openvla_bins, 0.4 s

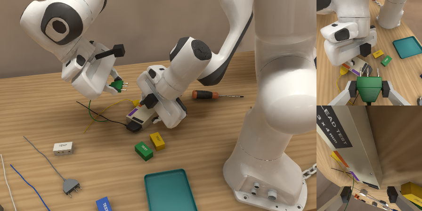R -30 17 851, -53 60 60, 55 78 -29, 64. L -124 -61 736, 69 59 43, -9 65 -75, 41. Camera 631, 0 -76 -66

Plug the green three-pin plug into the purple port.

128 128 128 128 128 128 203 121 132 183 128 170 163 100
